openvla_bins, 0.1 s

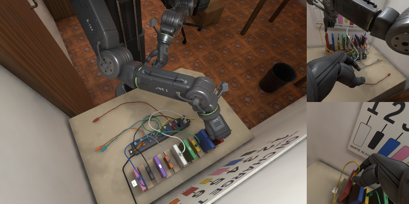R 231 100 575, 27 32 91, 44 80 -41, 0, tips 12 31 104, 13 50 105, 6 38 53, -9 36 47, -18 35 43. L -23 -144 682, -72 50 48, -41 -86 29, 10, tips 12 -23 104, 13 -56 105, 5 -36 62, -8 -34 55, -18 -33 50. Base. Camera 759, 1 -43 -90

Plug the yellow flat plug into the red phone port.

128 128 129 128 128 128 1 128 128 128 128 128 128 128 128 128 128 128 128 128 128 128 128 128 128 128 128 128 34 128 128 128 128 128 128 128 128 128 128 128 128 128 128 128 128 128 128
